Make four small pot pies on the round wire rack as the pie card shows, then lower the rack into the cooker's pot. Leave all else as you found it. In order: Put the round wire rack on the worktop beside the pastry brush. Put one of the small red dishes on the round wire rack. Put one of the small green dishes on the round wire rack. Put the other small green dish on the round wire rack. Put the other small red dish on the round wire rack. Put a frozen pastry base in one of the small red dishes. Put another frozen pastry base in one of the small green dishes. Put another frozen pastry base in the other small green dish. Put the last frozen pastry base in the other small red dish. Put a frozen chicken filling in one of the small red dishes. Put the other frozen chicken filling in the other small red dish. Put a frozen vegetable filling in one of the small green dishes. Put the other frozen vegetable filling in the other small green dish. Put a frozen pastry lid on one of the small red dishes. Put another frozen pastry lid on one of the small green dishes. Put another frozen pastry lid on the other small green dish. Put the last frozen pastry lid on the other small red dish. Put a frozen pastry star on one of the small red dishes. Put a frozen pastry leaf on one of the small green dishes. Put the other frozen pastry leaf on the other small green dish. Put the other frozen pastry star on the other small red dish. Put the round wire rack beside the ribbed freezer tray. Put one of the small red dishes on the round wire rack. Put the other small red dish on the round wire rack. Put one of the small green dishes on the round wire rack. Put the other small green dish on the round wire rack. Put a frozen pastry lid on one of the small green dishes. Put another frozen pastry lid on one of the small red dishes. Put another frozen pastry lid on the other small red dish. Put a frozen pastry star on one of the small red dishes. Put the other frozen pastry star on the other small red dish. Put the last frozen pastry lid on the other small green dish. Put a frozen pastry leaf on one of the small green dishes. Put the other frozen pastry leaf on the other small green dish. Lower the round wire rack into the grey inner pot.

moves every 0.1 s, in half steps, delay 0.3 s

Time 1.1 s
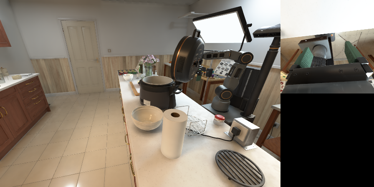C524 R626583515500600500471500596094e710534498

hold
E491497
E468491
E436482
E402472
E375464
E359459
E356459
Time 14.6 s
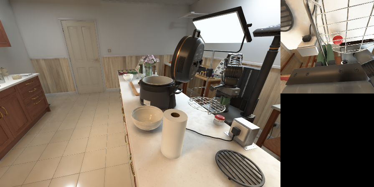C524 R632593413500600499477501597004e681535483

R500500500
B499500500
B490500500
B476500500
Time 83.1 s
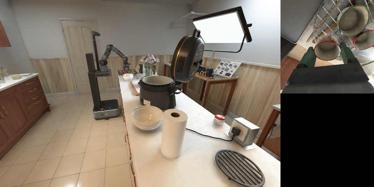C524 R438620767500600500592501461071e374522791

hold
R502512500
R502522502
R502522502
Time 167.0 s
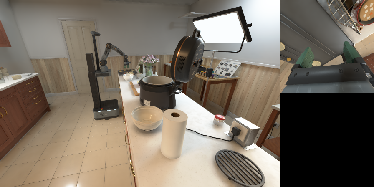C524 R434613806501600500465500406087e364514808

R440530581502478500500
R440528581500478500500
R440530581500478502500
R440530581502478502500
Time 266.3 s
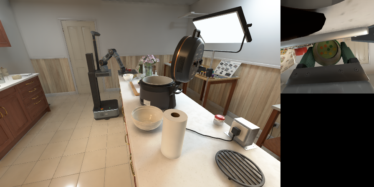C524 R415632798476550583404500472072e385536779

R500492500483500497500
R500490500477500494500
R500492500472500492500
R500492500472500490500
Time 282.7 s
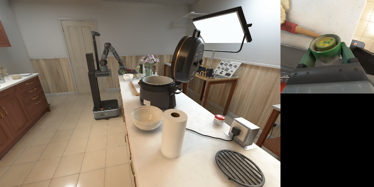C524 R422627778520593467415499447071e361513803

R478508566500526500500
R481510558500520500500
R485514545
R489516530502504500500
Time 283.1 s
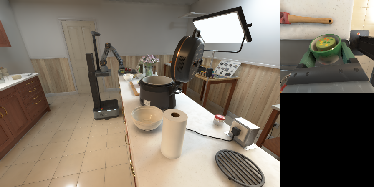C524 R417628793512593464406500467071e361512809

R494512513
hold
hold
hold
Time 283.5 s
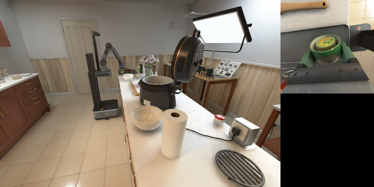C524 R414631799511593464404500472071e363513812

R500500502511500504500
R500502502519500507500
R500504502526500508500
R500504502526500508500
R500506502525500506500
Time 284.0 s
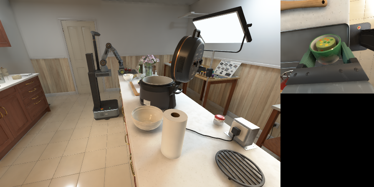C524 R414631800509595469404500472071e363513811

R500506502525500506500
R498506502526500508500
R498506502524500508510
R498506500515500504500
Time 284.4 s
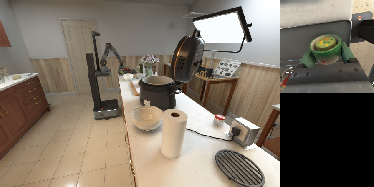C524 R414632800504599487404500472071e364513807

hold
hold
hold
hold
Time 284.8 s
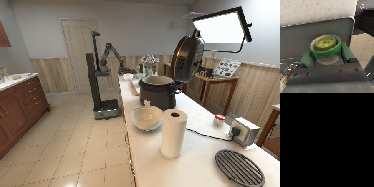C524 R414633800501600500404501472071e365514805

R500498500502500502500
R500498500513500506500
R502498498526498508500
R502496498534498509500
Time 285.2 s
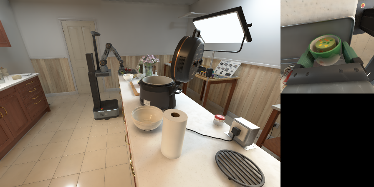C524 R414634800500600500404500472081e365514805

R502496498536500510500
R500496498534500511500
R502496498534500511500
R502496498534500509500
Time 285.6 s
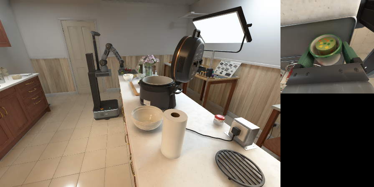C524 R414633800494598519404500472081e368516800

R501498496534500509500
R501498496536500510500
R501500496534500511500
R501500496534500511500
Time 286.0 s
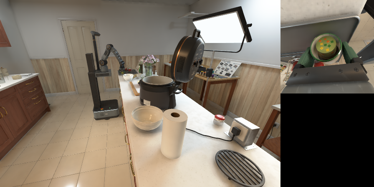C524 R415632799488590542404500472081e373520794

R499500496534500511500
R501500496534500511500
R501502496534500509500
R502502498534500509500
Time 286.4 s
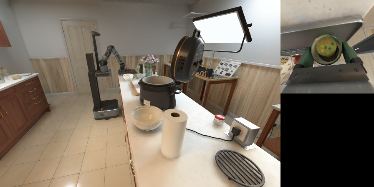C524 R415632798482575564404500472081e379527786

R500502498532500509500
R500500498521500507500
hold
hold
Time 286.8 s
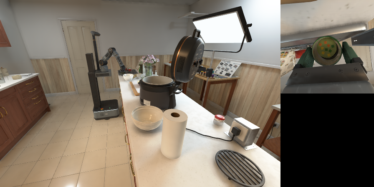C524 R415632798477556580404500472081e385535780

hold
R500500500500500500483
hold
hold
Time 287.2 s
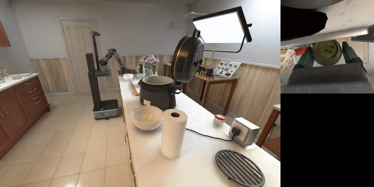C524 R415632798476550583404500472081e385537779

hold
hold
hold
R500500500498500500500
R500496502489500498492
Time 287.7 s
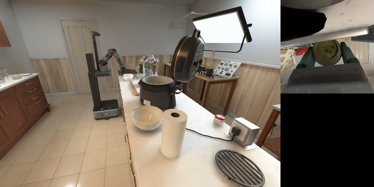C524 R415632798476550583404500472072e385537779

R500494502481500495500
R500492500477500494500
R500492500474500492500
R500492500472500492500
R500492500472500492500
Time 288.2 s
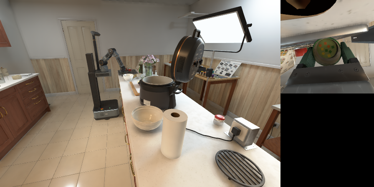C524 R415631798477558578404500472072e383532782

R500494500472500490500
R500496500472500490500
R500496500472500492500
R500496500472500492500
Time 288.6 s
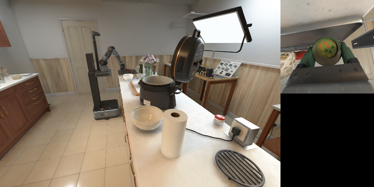C524 R415630798481574565404500472072e377525787

R500498500470500493500
R500498500470500493500
R500500500472500490500
R500500500472500490500
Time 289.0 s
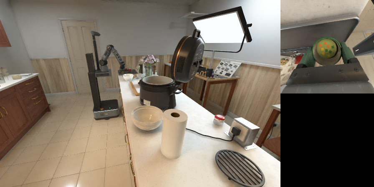C524 R415630798486586548404500472072e372519793

R500500500472500492500
R500500500472500492500
R500502500472500492500
R500504500472500492500
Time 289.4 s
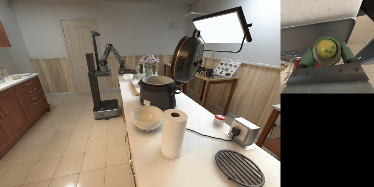C524 R415630798492595529404500472072e367516798

R500504498470500493500
R500504498470500491500
R500504500472500490500
R500506500472500492500
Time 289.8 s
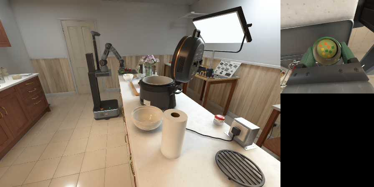C524 R415631798497600509404500472072e364514803

R500506500470502493500
R500506500470502491500
R500506500472500490500
R500508498472500492500
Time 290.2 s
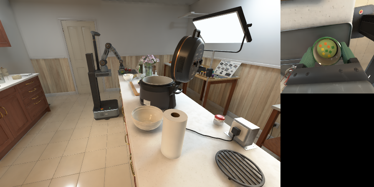C524 R415632797503599488404500472072e364513807

R500510498470500493500
R502510500470500491500
R502508502476500490500
R502508500481500493500
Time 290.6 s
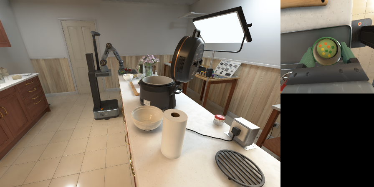C524 R415634797509594468404499472072e366515811

R500506500489500496500
R500506500498500498512
hold
hold
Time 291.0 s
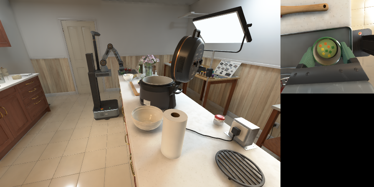C524 R415635798514587452404500472072e369517815

hold
hold
hold
R500498498502502502500
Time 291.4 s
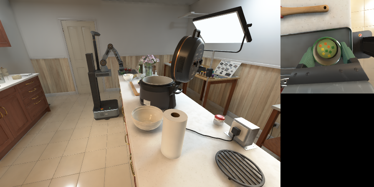C524 R415636798514586452404500472078e370517815

R500496498513502506500
R500496500526500508500
R498494500534500509500
R498494500536500510500
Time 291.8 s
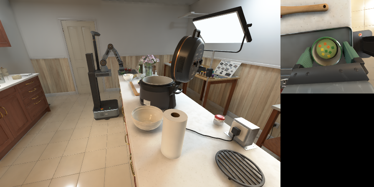C524 R415636797513587453404500472084e369516814

R500492500534500511500
R500492500534498511500
R500492502536498510500
R500492502534498511500
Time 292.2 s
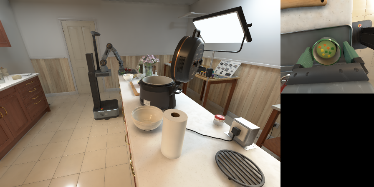C524 R415634797507597475404500473084e366514808

R502494502521500507500
hold
hold
hold
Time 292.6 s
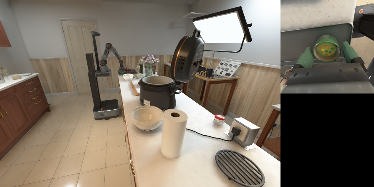C524 R415633797500600498404500472084e365514804

R500502500500500500482
hold
hold
hold
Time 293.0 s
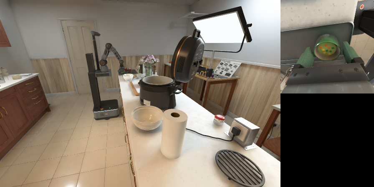C524 R415633798500600500404500472084e365514804

hold
hold
hold
hold
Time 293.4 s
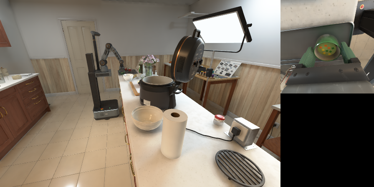C524 R415633798500600500404500472072e365514804

R500496500
R498478500
R498454500
R498428500
R501410504500498500500
R507404519500490500500
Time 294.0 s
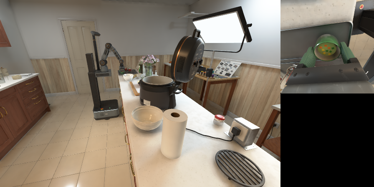C524 R415628798500600500404500472071e362513804

R512410539500480500500
R517434558500470500500
R521460569500464500500
R524476575500462500500
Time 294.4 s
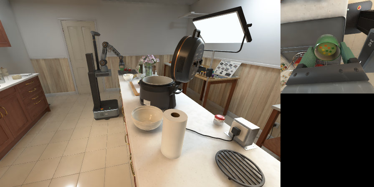C524 R416609802500600500406500465071e349508807

R527480577502462502500
R525480577502460502500
R524480575500460500500
R524480575500462498500
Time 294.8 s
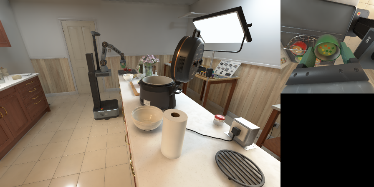C524 R421603817500600499419500442071e349508810

R524488573502462500500
R520520564502468500500
R518558550500474500500
R511584529500486500500
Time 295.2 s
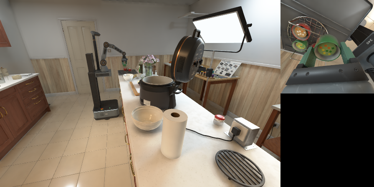C524 R427599833500600500439500421071e354510814

R504594510
R500582498
R499562496
R500534498
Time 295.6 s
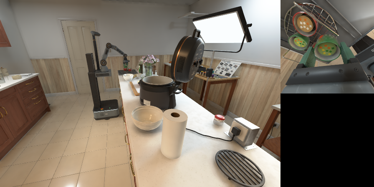C524 R429614840500600499449499414071e364514819

hold
hold
hold
R498504500500508500500
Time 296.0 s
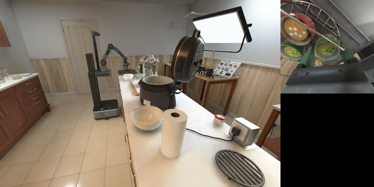C524 R429623839500600500449500414071e368517820

R496508503500516500500
R495512505500520500500
R495512505500520500500
R494512503
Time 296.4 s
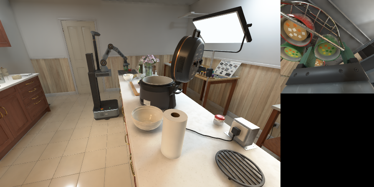C524 R429624840500600500444500417071e368517820

R498510500500504500510
R500506500500502500507
hold
R500500500
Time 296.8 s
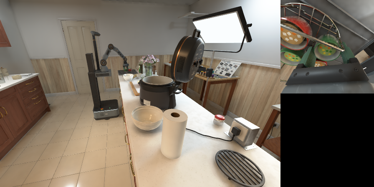C524 R428627840500600500436500423071e369518821

R500496500
R500474500
R500446498500498500500
R503424493500492500500
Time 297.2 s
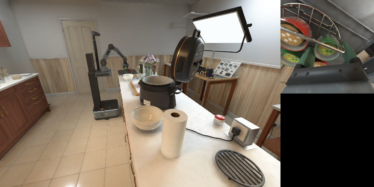C524 R428627840500600500436500423078e369518821

R510416488500484500500
R521434480500474500500
R528458473500466500500
R530478471500462500500
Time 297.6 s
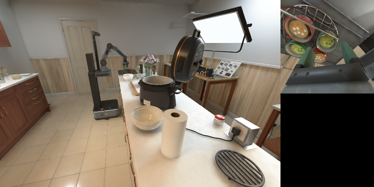C524 R429612839500600500441500420078e362514818

R529490469498462498506
R530496471498462498500
R530500471498462500500
R530504471498462500500
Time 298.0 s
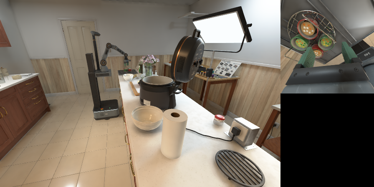C524 R435606833501600500464500407078e363513816

R531506469500462498500
R530508471500460498500
R530508471498460498500
R530510471498462498500
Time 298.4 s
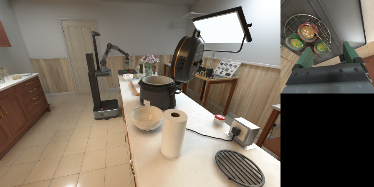C524 R441607827501600499491499400084e367515814

R529510469500462498500
R530510471500462500500
R530508471498462500500
R532510471498462498500
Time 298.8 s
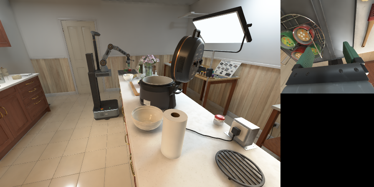C524 R447609821502600499520499402084e372518813

R530510471500462498500
R530510471500462498500
R530510471498462498500
R530510471498462498500
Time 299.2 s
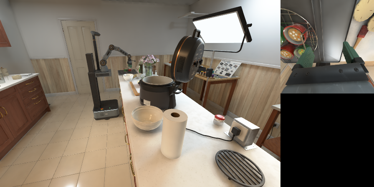C524 R454611814503600499547498412084e377521811

R530510471498462500500
R530508471500462500500
R530510471500462498500
R530510471500462498500
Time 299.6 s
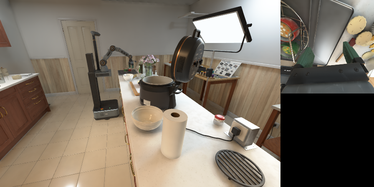C524 R460613808503600499569497428084e382525808

R530510471498460498500
R530512471498462498500
R530512471500462498500
R530514471500462498500
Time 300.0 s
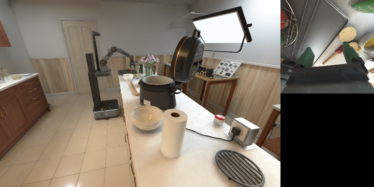C524 R466615802504600500587496451084e387530806

R530516471498462498500
R530520471498462500500
R530522471500462500500
R530530471500462498500
